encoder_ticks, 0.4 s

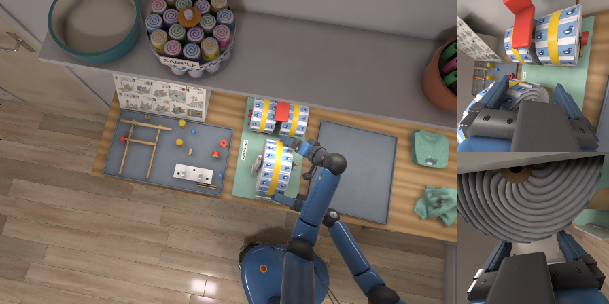R joints -35 14 65 102 -45 -21, 472 250 172, 18 98 1, 8 -1 -100, 94. L joints -12 30 78 -37 -87 -3, 691 221 215, 42 52 -74, -4 -80 -59, 94. Torso joints 827. Base. Camera 366 424 1312, 22 4 -98, 18 -98 0
1648,2208,2787,3204,1531,1814,94,1909,2391,2938,1626,1061,2008,94,827,0,0,2048

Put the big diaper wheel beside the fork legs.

1654,2211,2786,3213,1538,1824,94,1904,2387,2933,1614,1043,2043,94,827,0,0,2048
